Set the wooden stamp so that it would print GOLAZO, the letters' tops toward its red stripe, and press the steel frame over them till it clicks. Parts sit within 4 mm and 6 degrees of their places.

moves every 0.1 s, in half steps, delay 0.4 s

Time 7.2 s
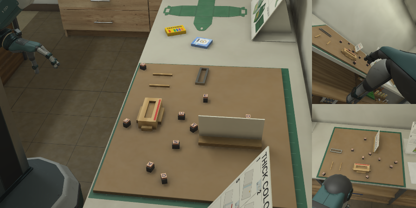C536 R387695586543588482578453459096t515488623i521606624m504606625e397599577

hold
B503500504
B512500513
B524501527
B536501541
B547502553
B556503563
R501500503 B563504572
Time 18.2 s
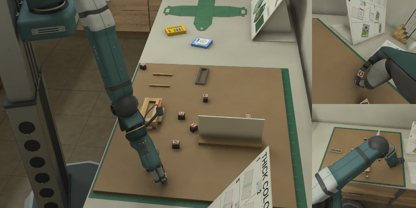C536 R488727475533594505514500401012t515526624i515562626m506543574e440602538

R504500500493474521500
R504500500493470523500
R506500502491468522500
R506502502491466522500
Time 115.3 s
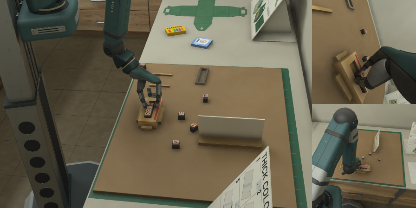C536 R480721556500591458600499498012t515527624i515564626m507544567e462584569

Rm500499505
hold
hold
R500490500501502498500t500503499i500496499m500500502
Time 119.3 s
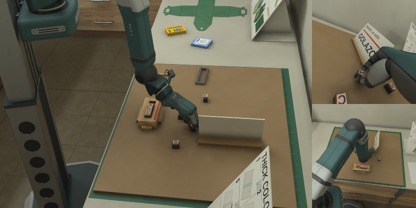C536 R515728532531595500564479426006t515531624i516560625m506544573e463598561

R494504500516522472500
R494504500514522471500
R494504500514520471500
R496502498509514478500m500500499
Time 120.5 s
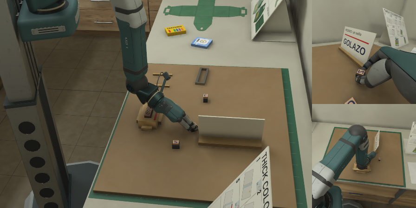C536 R514728532564577505532479408005t515532624i516560625m506544571e463608558

Rt500495500i500504500
Rt500494500i500507500m500500501
Rt500496500m500500502
hold
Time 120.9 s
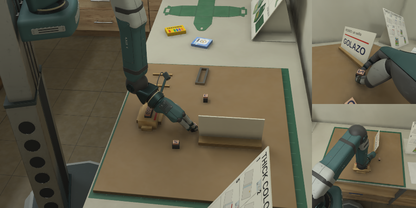C536 R514728532564577505533479408006t515531624i516561625m506544571e463608558

Rm500500502
R502496501499498502500t500495500i499505500
R502490501496496505500
R502486501490492509500
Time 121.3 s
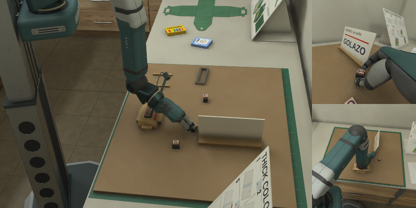C536 R514728532563577505533479408015t515526624i516567625m506544573e463608558

R502484501482486516500
R504480502475478524500
R506480502467472532500
R507482505462466534500
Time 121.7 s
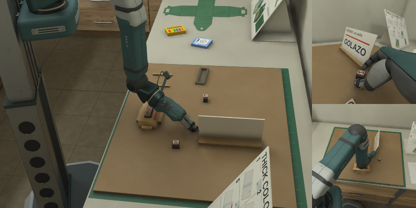C536 R514727532562579504535478409021t515522624i515572625m506544574e463607559

R507484505461464536500
R506486507461464536500
R506486507462462534500
R506490507462462534500
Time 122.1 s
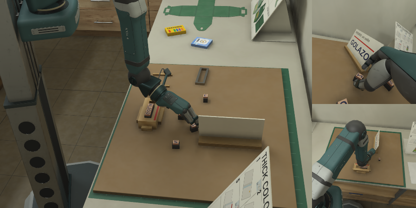C536 R514724532546589497554469422022t515521624i515572625m506544574e463601560

R507490505460460533500
R506494507460460533500
R505494509460460533500
R503496508463460532500
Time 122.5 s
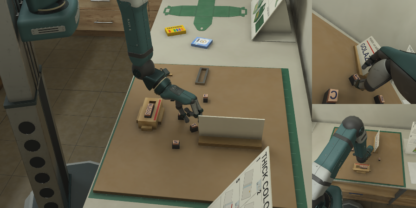C536 R515721532529594483577467445022t515521624i515572625m506544574e463595563

R502498505463460532500
R502502505467464527500
R500504504471468522500
R500506504478476517500
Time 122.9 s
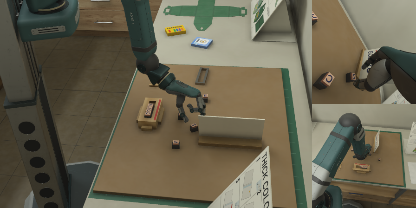C536 R515720532514591462595476478022t515521624i515572625m506544574e463591565

R499510502486484512500
R500508500493492506500
R500504500
hold
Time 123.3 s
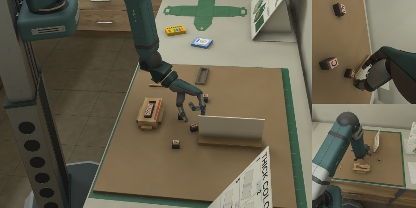C536 R515720533510582444600494508022t515521624i515572625m506544574e464590567

hold
R500506500504502502500
R498510499506504502500
R498520499504504500500
R500526500503502499500t500505500i500495500
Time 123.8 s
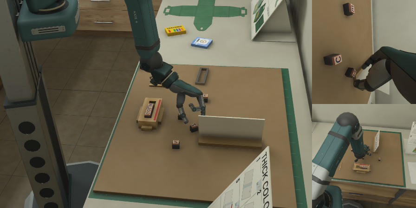C536 R515721533510579439599500516022t515521624i515572625m506544574e464591568

R501526498
R500518500i500495500
R500510500500500500500t500504500i500495500
Ri500495500
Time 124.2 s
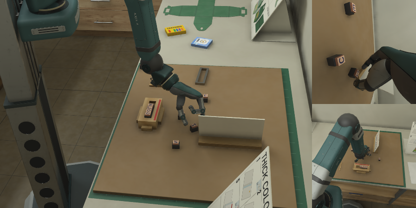C536 R515724533508580441599500513022t515521624i515572625m506544574e465593567

Rt500503500i500495500
Rt500501500i500499500
Ri500498499m500500499
R500500500504504500500
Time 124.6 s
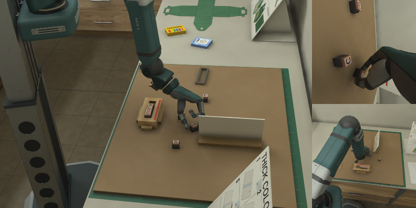C536 R515727533508580441599500513014t515526624i515567626m506544574e466597567

R501498498510508502500t500502499i500496499m500500498
R502498496516514503500
R502498496523518501500t500503500
R503498497526524500500i500498500
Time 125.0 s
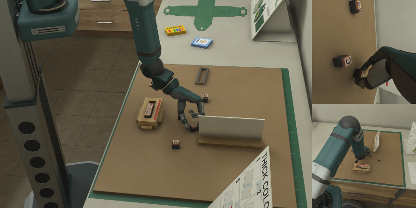C536 R515727533508580441599500513012t515527624i515565626m506544574e466597567

R504498495526526500500m500499499
R502498494527528498500
R502500496527528498500
R500500496526530496500
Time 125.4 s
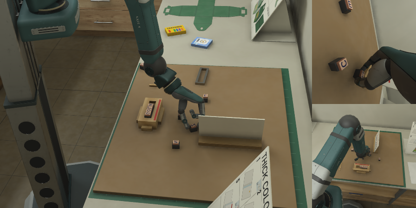C536 R515727533501588452600500502012t515527624i515564625m506544572e465595566

R500500496524530495500
R500500494522530494500
R500500494523530492500
R500500496520530493500
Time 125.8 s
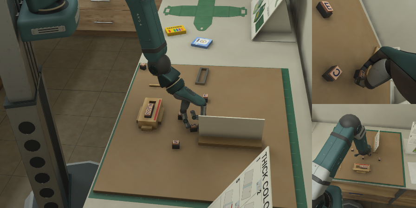C536 R515727532495595470598500483012t515527625i515564626m506543571e464593566

R499500497517526492500
R499500497511520494500
R499500497509514495500
R498490499505508498500
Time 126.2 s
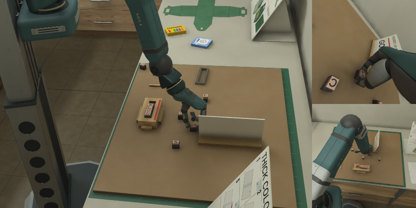C536 R515727532495599487592500461011t515527625i515564626m506543571e463593564

R498480499
R500474500
R500476500
R500484500
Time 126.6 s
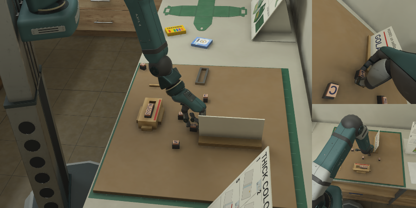C536 R515727532498600496586500450011t515527625i515564626m506543571e462593564

hold
R500498500
hold
hold
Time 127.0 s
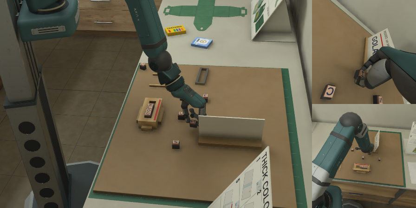C536 R515722532498600496586500449011t515527625i515564626m506543571e461589564

hold
R498492499504504500500t501506498i501494498
R496484500508510501500t502510497i502490497m500500497
R492478503514518502500t502511497i502489497
R486478507523528503500t501511497m500500497
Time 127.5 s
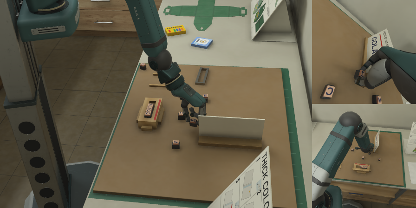C536 R515722532498600496586500449011t515527625i515564626m506543571e461588564

R482480507531540504500m500500497
R479482509536550507500m500500497
R476484511538554507500m500500497
R475486513535556508500
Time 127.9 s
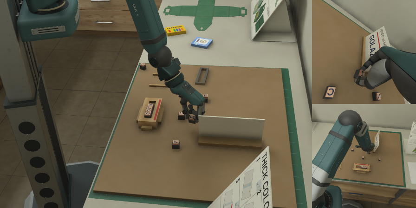C536 R514719533497600504581505442010t516528624i516563625m507543569e460586565

R473488512535558510500t500510498m500501498
R475490513534560512500
R473492512531560515500
R472494514528560516500
